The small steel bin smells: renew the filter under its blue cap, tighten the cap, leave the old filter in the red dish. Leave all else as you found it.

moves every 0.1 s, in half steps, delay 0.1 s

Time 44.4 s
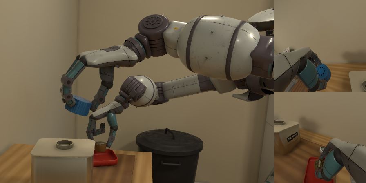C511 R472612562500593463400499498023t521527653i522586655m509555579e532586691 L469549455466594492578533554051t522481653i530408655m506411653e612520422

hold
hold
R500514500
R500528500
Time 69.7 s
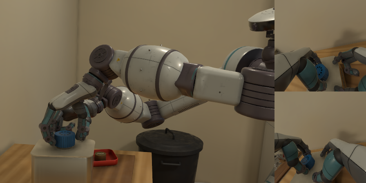C511 R451589509504552415400499494045t525513653i523603655m509554591e523605652 L452585492500600502582499557063t521484653i530401654m505400654e575535447

L498502500497388497500
L500500500497398497500
L500504502497418497500e444500592
L500504500497454497500
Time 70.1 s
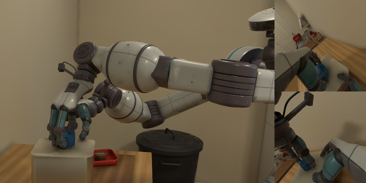C511 R451589509504552415400499494045t525513653i523603655m509554591e523605652 L452585492499600502518499598063t521484653i530401654m505400654e561534466

L500500498
hold
hold
Lt500497500i500502500m500502500
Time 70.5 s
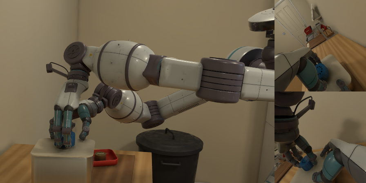C511 R451589509504552415400499494045t525513653i523603655m509554591e523606652 L452585492500600500498500600063t521484653i530401654m505400654e557533473

L498502499t500495500i500505500m500505500
L498502499500502500500t500495500
Lt500496500i500505500m500505500
L500504498500502500500t500501500i500499500m500505500
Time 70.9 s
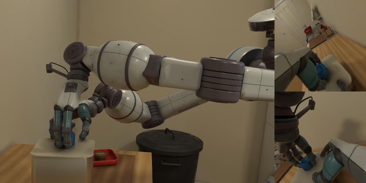C511 R451589509504552414400499494045t525513653i523603655m509554591e523606652 L452585491500600500499500600056t521480653i530404655m506405654e557533473

Lt500497500i500502500m501500500
L497504497500502500500t500492499i499505499m500500499
L498502499500508500500t501488499i499508499m500501499
L497502497500540500500e523486459
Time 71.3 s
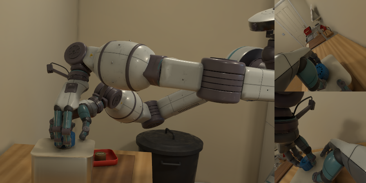C511 R451589509504552415400499494045t525513653i523603655m509554591e523606652 L452585491500600500500500600053t521480653i530405654m506407654e558533472

L495502497500574500500t501488499i500508499m500503500
L497502497500600500500
L495502497502610500500e572500400
L496502499502612501500
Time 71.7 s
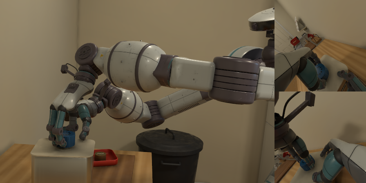C511 R451589509504552414400499494045t525514653i523603655m509554591e523605652 L452585491501600499544500590052t520479653i529406654m506408654e565531460

L496502499502610501500e567510420
L496502499502602501500e558508436
L496502501502592501500
L496502501502586501500
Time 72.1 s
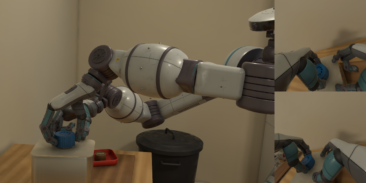C511 R451589509504552415400499494045t525513653i523603655m509554591e523605652 L452585491502600499594499534052t521479653i530406654m506408654e578532444

L496502499504582501500e519532479
L496502499504578501500
L496502501502576501500
L496502501502576501500
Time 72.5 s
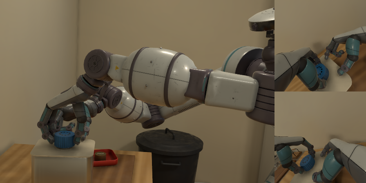C511 R451589509504552415400499494045t525513653i523603655m509554591e523605652 L452586491501600499597499476052t521479653i530406654m506408654e581538440

L496502501502576500500
L496502501502578500500
L496502501502582500500
L497502503502574500500
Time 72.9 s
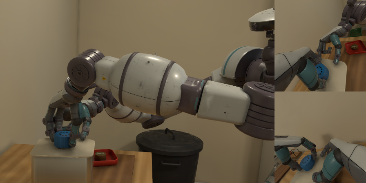C511 R451589509504552415400499494045t525513653i523603655m509554591e523605652 L452586491500600500571500429052t521479653i530406654m506408654e576546445

L497502503500544498500
L499502502500516498500
hold
hold
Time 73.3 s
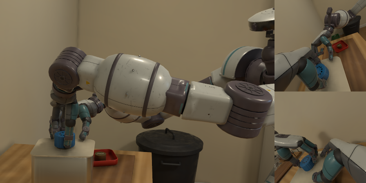C511 R451589509504552415400499494045t525513653i523603655m509554591e523605652 L452586491500600500542500409052t522479653i530406654m506408654e569548454

hold
Lt501489498i500507499
Lt500495500i500503500m500501500
L496502501500498500500t501500500i500499500m500499500
Lt500501500
L498502500500498500500i500499500m500499500
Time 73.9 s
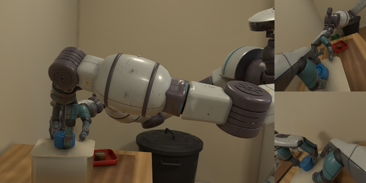C511 R451589509504552415400499494045t525513653i523603655m509554591e523605652 L452586492500600500543500410053t521480653i530405655m506408654e568547454

L498502500500492500500t500500499i500499500m500498500
L498502499500464500500t500501500i500498500m500497500
L500502498502432500500t500503500i500495500m500494500e553494438
L501502498502418500500t501502500i500497500
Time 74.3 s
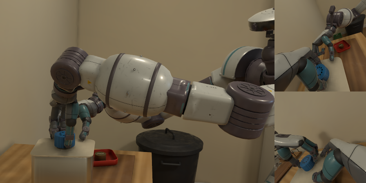C511 R450589509504552414400499494045t525513653i523603655m509554591e523605652 L451586492500600499552499415058t521483653i530404654m506406654e571548452

L501500498502420501500
L498500500500422502500t501500500
L498502499500424502500m500499500
L498500499500424502500t500499500
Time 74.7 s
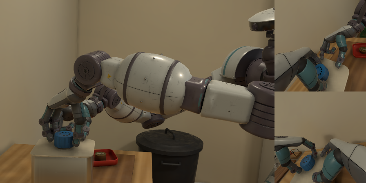C511 R451589509504552415400499494045t525513653i523603655m509554591e523605652 L452586491501600500590499456063t521485653i530401654m506401654e580544441

L498502499500424500500
L498500500500420500500
L498502500498414500500
L498502500498408500500e462472540
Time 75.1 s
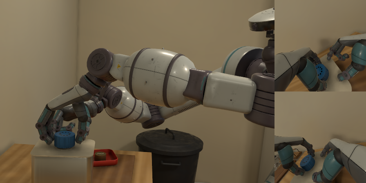C511 R451589509504552415400499494045t525513653i523603655m509554591e523605652 L452586491501600501599499510063t522484653i530401654m505400654e581538441

L498502499498400499500
L498502499498390499500e437474577
L496500499498386499500
L496500501498388499500
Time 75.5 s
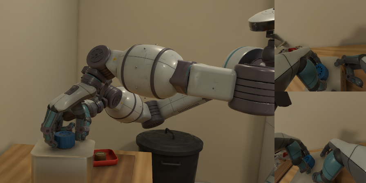C511 R451589509504552415400499494045t525513653i523603655m509554591e523605652 L452586491500600502569498572063t521484653i530401654m505400654e571533451

L498504500497398497500e431504605
L500504500497418497500
L500500500497454497500
L500502498497484497500
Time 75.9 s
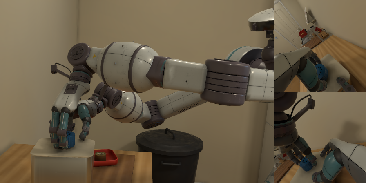C511 R451589509504552414400499494045t525513653i523603655m509554591e523605652 L452586491499600502505499600063t521484653i530401654m506400654e559534470

L499500496
hold
Lt500497500i500502500m500502500
Lt500495500i500505500m500505500
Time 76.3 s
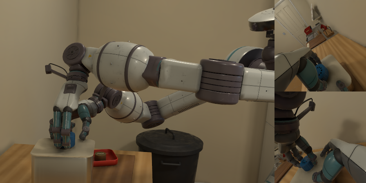C511 R451589509504552415400499494045t525513653i523603655m509554591e523605652 L452586491500600500498500600063t521484653i530401654m506400654e557534473

Lt500495500
L500502498500502500500t500501500i500505500m500505500
Lt500501500i500500501m500505500
L500502498500502500500t500498500i500501500m500499500
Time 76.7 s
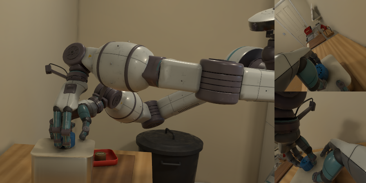C511 R451589509504552414400499494045t525513653i523603655m509554591e523605652 L452586491500600500499500600055t522481653i530405655m506405654e557534473

L498502499500502500500t500493500i500503500m500499500
L498500499500502500500t500489499i500507499m500501500
L498500499500514500500t500488499i500507499
L498502499500546500500t501487498i500509498m500504499
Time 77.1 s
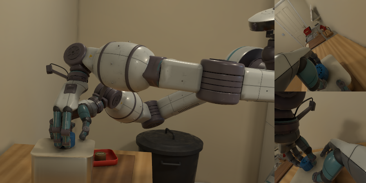C511 R451589509504552414400499494045t525513653i523603655m509554591e523606652 L452586491500600500500500600053t522480653i530406655m506407654e558534473

L497502497500580500500i500510498m500504499e552488417
L497500497502602500500
L498500499502610501500t502487499e572498400
L498500500502612501500
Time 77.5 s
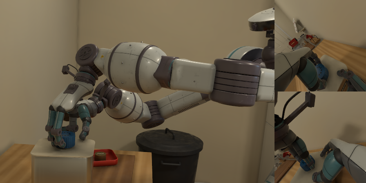C511 R451589509504552414400499494045t525513653i523603655m509554591e523605652 L452586491501600500547500588052t521480653i530407654m505409654e566532459

L498500500502610501500e565512422
L498500500502600501500e557510439
L498500500503592503500
L498500500503584503500e529526468
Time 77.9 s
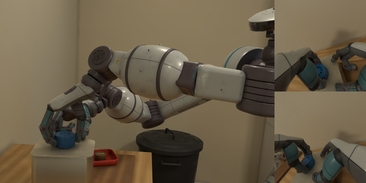C511 R451589509504552415400499494045t525513653i523603655m509554591e523605652 L452586491502600499595499531051t522479653i530407654m505409654e578534444

L498500500502580501500
L499500502502578501500
L498500500502578501500
L498500500502576500500e480534519
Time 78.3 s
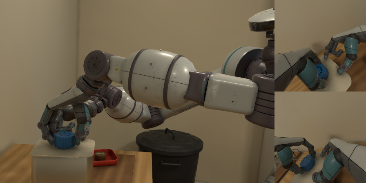C511 R451589509504552415400499494045t525513653i523603655m509554591e523606652 L452586492501600499597499474051t522479653i530406654m505408654e581540440

L499500502502576500500
L499500502502578500500
L499500502502582500500
L499500502500570500500
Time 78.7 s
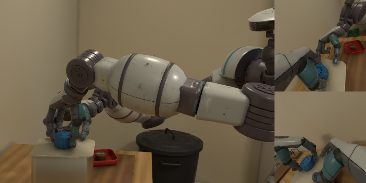C511 R451589509504552415400499494045t525513653i523603655m509554591e523605652 L452586492500600500569500427052t522479653i530406654m505408654e576547446

L499500502500538500500
hold
hold
hold
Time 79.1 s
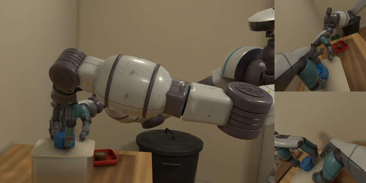C511 R450589509504552415400499494045t525513653i523603655m509554591e523605652 L452586492500600501543501409051t522480654i530407654m505409654e569548454

Lt500492499i500504500m500501500
L498500500t500499500i500501500m500501500
L498500500500498500500t500501500i500499500m500499500
hold
L498500499500498500500t501500500i500499500m500498500
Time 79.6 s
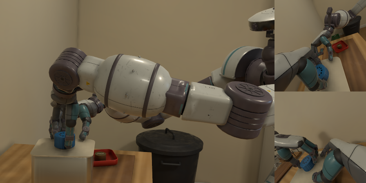C511 R451589509504552415400499494045t525513653i523603655m509554591e523605652 L452586492500600500543500410055t522482654i530406655m505408654e569548454

L498502499500492500500t500501500i500499500m500498500
L498502499500464500500t500504500i500496500m500495500
L500502498500432500500i500495500m500494500
L501500496500418500500e557484437
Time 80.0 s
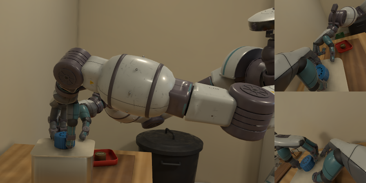C511 R450589509504552414400499494045t525513653i523603655m509554591e523605652 L452586492500600500558500418061t522485654i530403655m505404654e571548451

L500500498502420501500t500499500
L498500499502424501500
L498504499500424502500i499500500
L498502499500424500500t500499500m501499500
